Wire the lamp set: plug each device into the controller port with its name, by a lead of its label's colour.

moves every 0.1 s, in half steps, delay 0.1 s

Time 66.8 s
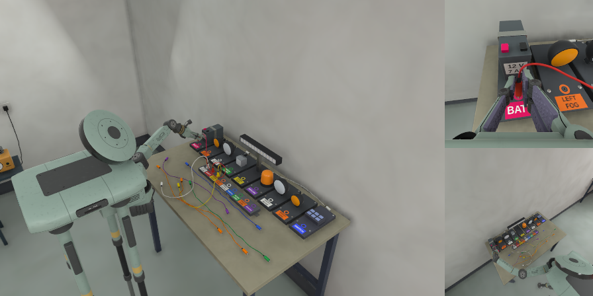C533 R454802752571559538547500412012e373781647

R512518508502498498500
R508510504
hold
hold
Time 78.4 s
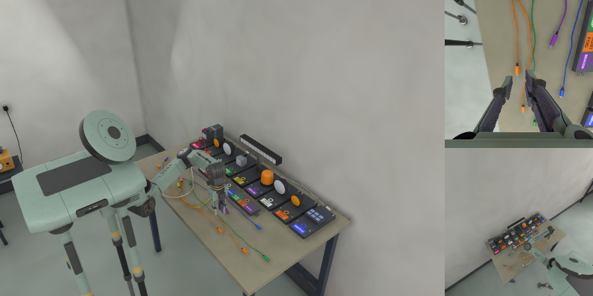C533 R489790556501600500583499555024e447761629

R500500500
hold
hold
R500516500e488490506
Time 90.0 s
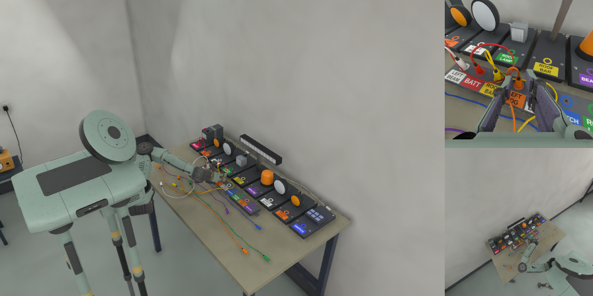C533 R492804643546558567583500444024e386764648

R489440460473488517500e534456491
R506450452471484517500e562456490
R524462439471484517500e586464489
R538474431471482517500e602472486
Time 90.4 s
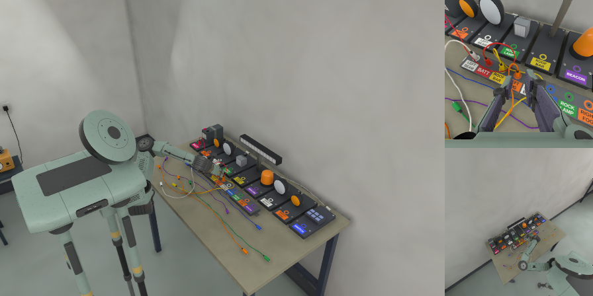C533 R489793636536571560586500449024e392755646

R544484428471480515500e603478480
R547492426472478511500e601478472
R549496426474476509500e587462463
R551498426474474507500e583466459
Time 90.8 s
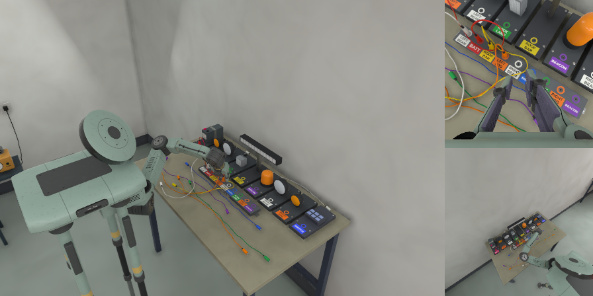C533 R497788621519586546593500462024e414750642

R553498426476472505500e583486461
R553500426478472505500e583500461
R551502426478472503500e577506461
R551502424480470501500e571506460
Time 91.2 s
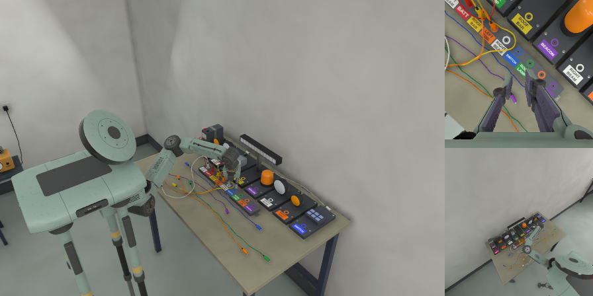C533 R510787602504595531599500485024e433745633

R549502426482468499500e565508460
R550506428484466499500e561508458
R548512430486466498500e553510460
R546518430486466496500e547512462
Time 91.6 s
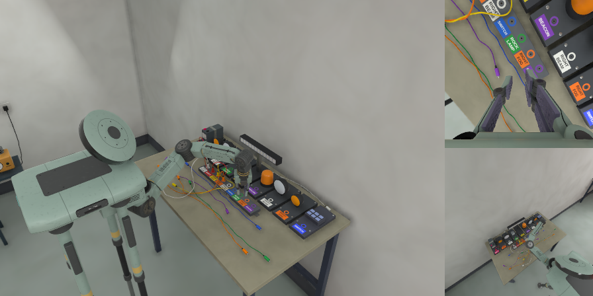C533 R521788586498598517600501509024e448747623

R544524432488466494500
R540532437488466494500
R536540443490464494500
R532546453490466494500
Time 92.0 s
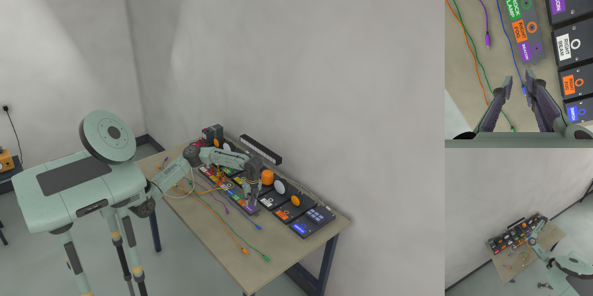C533 R530793571497600507594500534024e458751615

R527548461492470494500e518522489
R519548469494476496500e512518494
R513546474496484496500
R511534484498492498500
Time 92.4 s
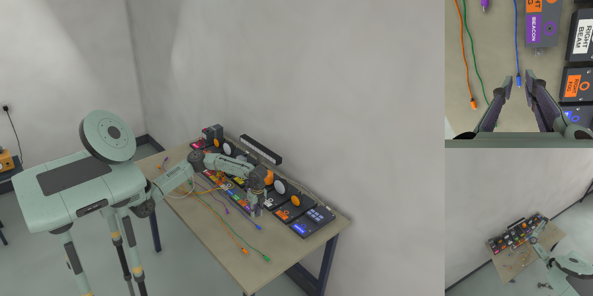C533 R536803562499600501583500555024e463756612

R508522490
R504510494
R500504498
hold
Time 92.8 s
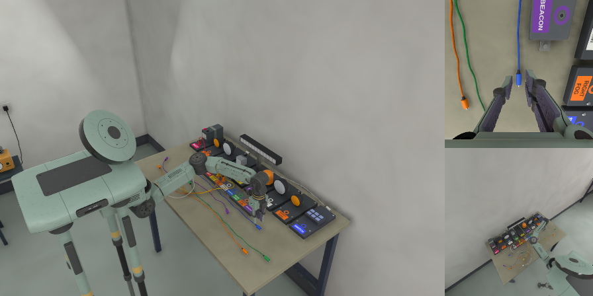C533 R538809559500600500581500558024e464759611

hold
R500498500
hold
hold
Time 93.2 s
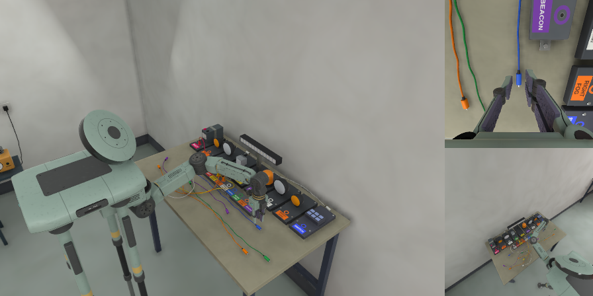C533 R538809560500600500581500558024e464759611

hold
R500510500
R500520500
R500530500500498500500
R500534502
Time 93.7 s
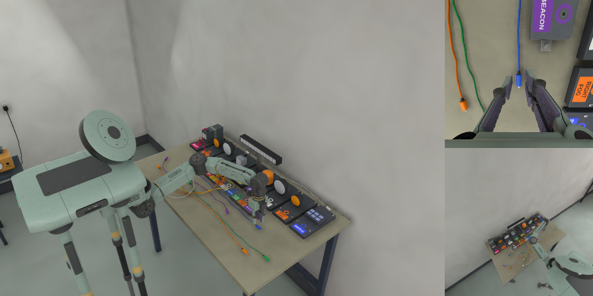C533 R538811560500600500581500558024e464760611

R500534502
R500528500e498506504
R500518500
R500510500
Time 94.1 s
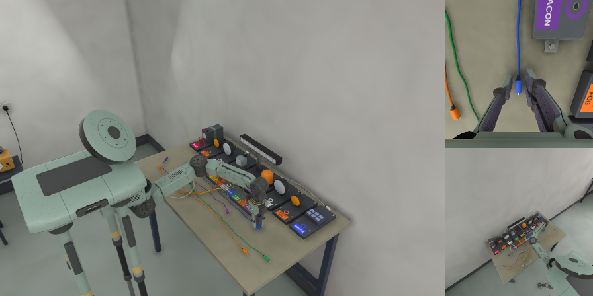C533 R538818560500600500581500559024e464763612

hold
hold
R500500500500500500476
hold
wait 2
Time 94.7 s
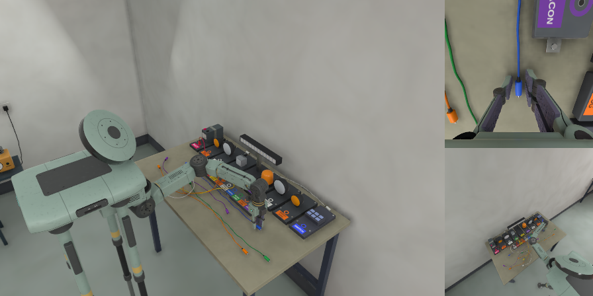C533 R538819560500600500581500559024e464763612

hold
hold
hold
hold
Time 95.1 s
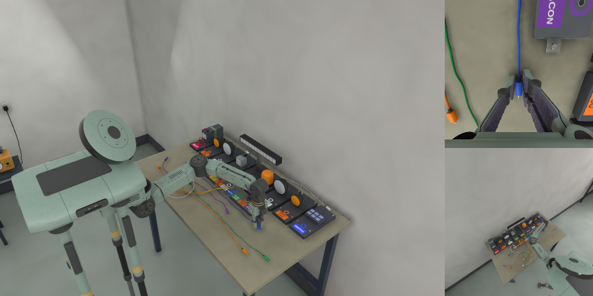C533 R538819560500600500581500559013e464763612

hold
hold
hold
hold
R496484506
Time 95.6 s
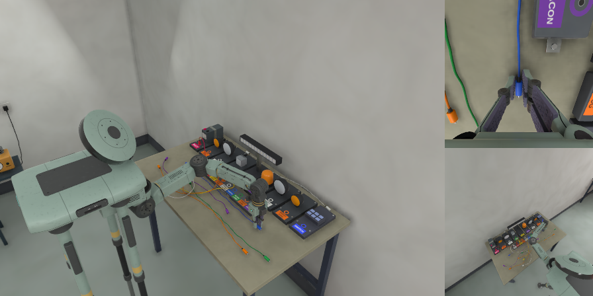C533 R538819560500600500581500559012e464763612

R492466512500504500500
R493456516502512502500
R493454518506522504500
R493454522508530504500
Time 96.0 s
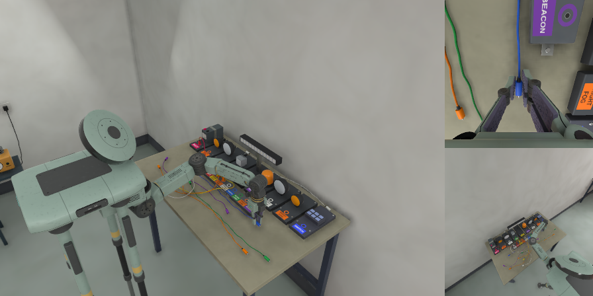C533 R537815561500600500582500557012e463761613

R491454526508534504500e494470496
R487454532510534506500e488466498
R483456539514534506500
R479460543516532503500
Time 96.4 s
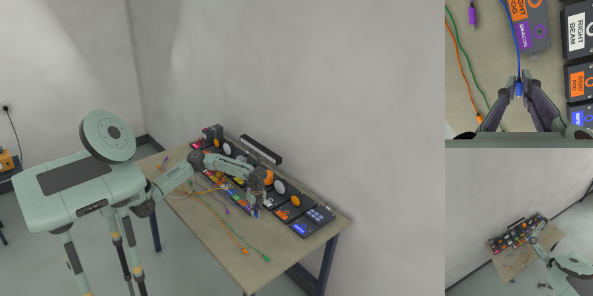C533 R534803568497600507594500534012e461755613

R478464549516532503500
R476470555516530503500
R472474559520530503500e467472521
R470478561522528501500e461470523
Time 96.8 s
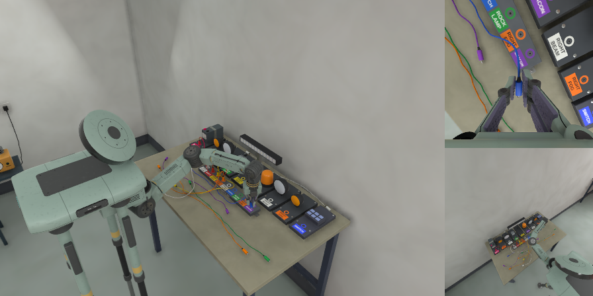C533 R530796577498598518599500513012e456750616

R468482563524528501500e457474528
R466488565524526499500e453476530
R466492567526522497500
R464494569528522497500
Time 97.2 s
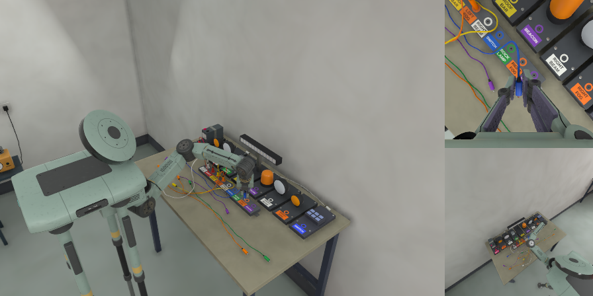C533 R524792590503594534600500491012e447744622

R466496569530520495500
R468502569530518493500e441480526
R470510569530516493500e441486526
R476518569532516491500e451514534
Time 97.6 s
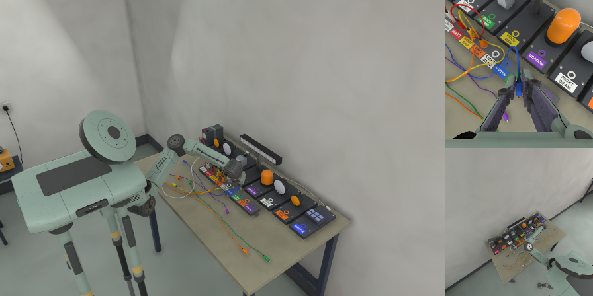C533 R515791607515583554596500473012e434740629

R482526565532514489500e459528533
R490534556530512489500
R496538546528512491500
R503540536520508493500
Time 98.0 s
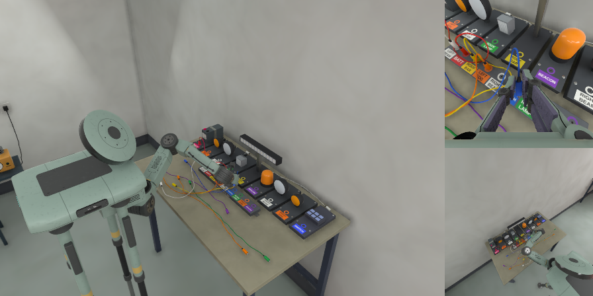C533 R511796622528566569593500463012e425743635

R507542528512506494500
R509532520
R504522512
R502510506500500500500
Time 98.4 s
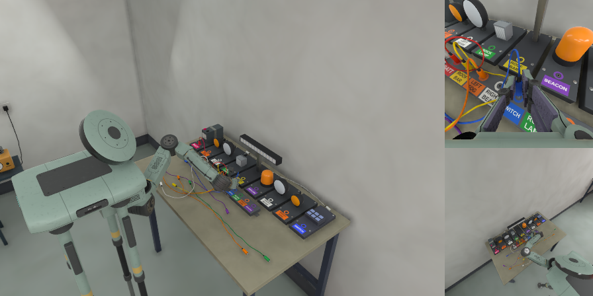C533 R512805628534557574591500458012e424747637

hold
hold
R500500500
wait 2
R500508502
R502516502
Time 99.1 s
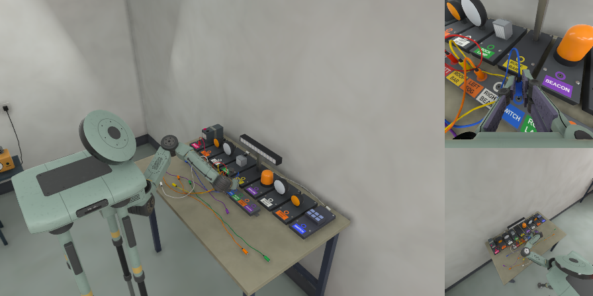C533 R513806629534557574591500458012e424747638

R502516500
R500514500
R500510500
R500508498
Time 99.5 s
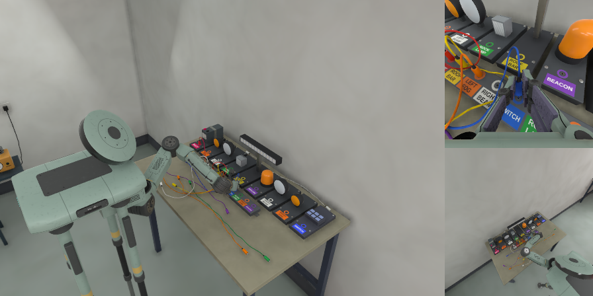C533 R513809629534557575591500458012e425749638

R500510496
R498508494
R496508492
R494508488
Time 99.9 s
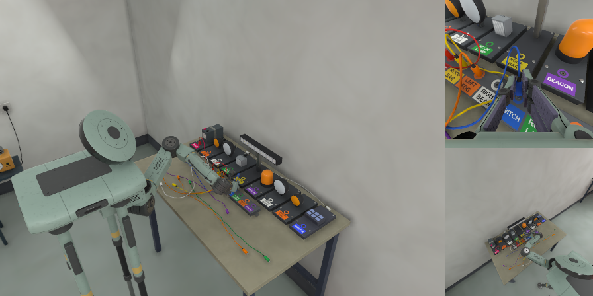C533 R513809629534557575591500459012e425750638

R491508484
R491508480
R489508480
R491510484
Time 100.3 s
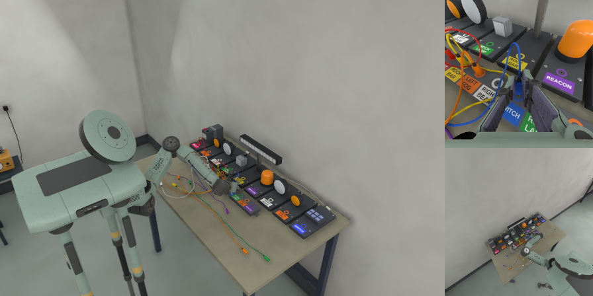C533 R512809627535555576591499459013e426749638

R494510490
hold
R496508494
hold
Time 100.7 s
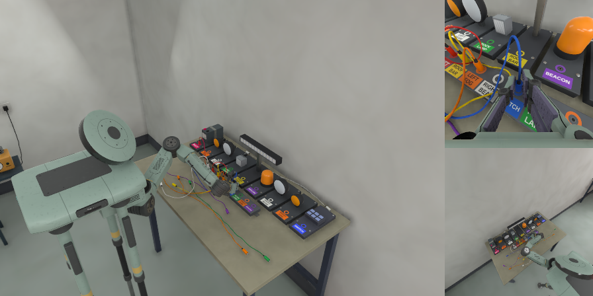C533 R511809625535556575591500458012e426749638

R498508498
hold
hold
R500514500
R500518502
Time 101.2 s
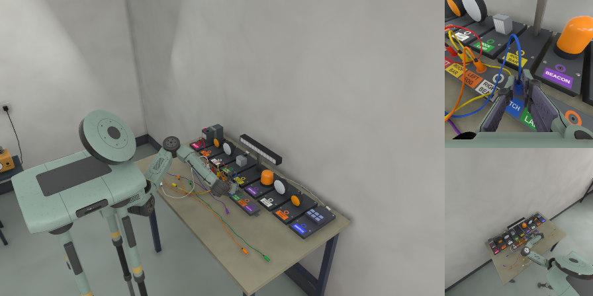C533 R511809625535556575591500458012e426749638

R500520502
R500522502
R500524502
hold
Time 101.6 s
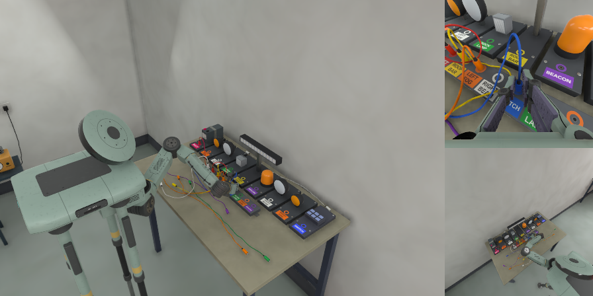C533 R511810625535556575591499458012e426750638

hold
R500516502
R500508502e498494498
R500502500
R500498500
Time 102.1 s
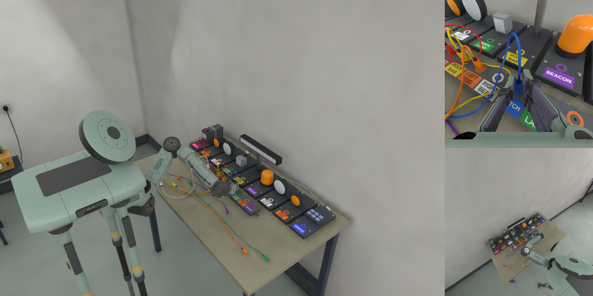C533 R511810625535556575591500458012e426750638

R500496500
hold
hold
R500500500
